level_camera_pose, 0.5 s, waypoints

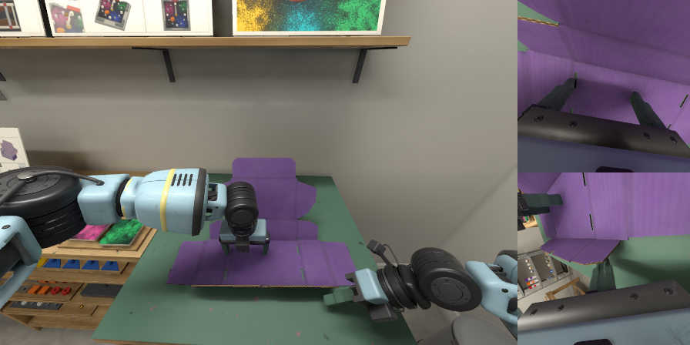R 160 457 172, -68 72 11, 73 68 9, 0. L -37 471 304, 0 99 13, 100 0 -3, 100. Base. Head 2 34. Camera 486, 0 55 83, 100 0 0
R540614293432572511573568509000 L491618326500599513600500497100 B500500500 E500500

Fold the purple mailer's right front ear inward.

R538614308437578507578563505000 L490622326501599512600499497100
